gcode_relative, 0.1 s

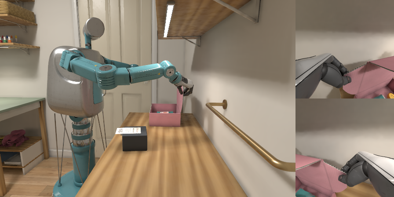R 693 -187 223, -1 69 -72, 100 -2 -3, 0, tips 15 37 124, 21 50 126, 4 51 125. L 702 193 224, -4 -70 -72, -100 2 3, 0, tips 15 -37 124, 21 -50 125, 4 -52 124. Base. Camera 551 -1184 378, -6 98 -19, 100 6 0

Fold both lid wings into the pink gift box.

T1 G91 G1 X-1.5 Y0.2 Z-0.3 A0.0 B0.0 C-1.5 S0.3
T2 G91 G1 X-0.7 Y-0.1 Z0.0 A0.0 B0.0 C1.5 S0.5
